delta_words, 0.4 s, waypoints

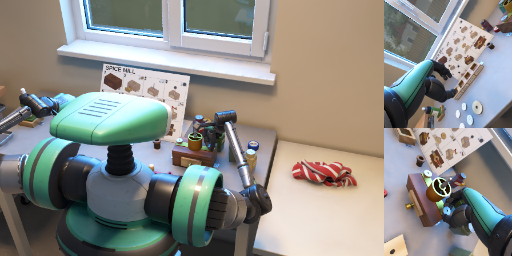R 75 963 1281, 1 100 0, -30 0 95, 17, tips 15 32 124, 24 64 124, 7 64 124, -10 40 62, -21 40 56. L -446 813 1264, -6 89 45, -56 34 -76, 33, tips 16 -23 124, 24 -70 125, 6 -71 125, -10 -40 66, -21 -39 60. Base. Camera 1064, 0 57 83, 100 0 0

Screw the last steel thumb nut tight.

R up 1 away 1 cw 3 close 15t506535483i498481494m499481492r500500496l500500498 L right 0 open 1t500501500i500499500m500500500r500500500l500500500 B500500500
